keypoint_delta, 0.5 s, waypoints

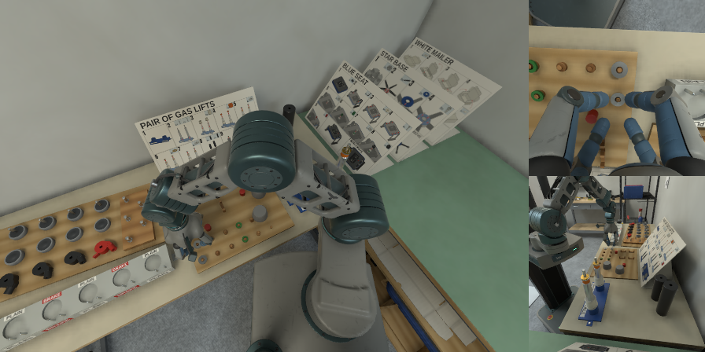R -222 716 226, 1 100 1, -96 1 27, 38, tips 0 -29 158, 29 0 157, 0 29 158, -28 0 157. Base. Head 1 57. Camera 788, 0 84 55, 100 0 0

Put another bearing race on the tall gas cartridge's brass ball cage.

R500545502498501497498500498i500500500m500500500r500500500 B500500500 E500500
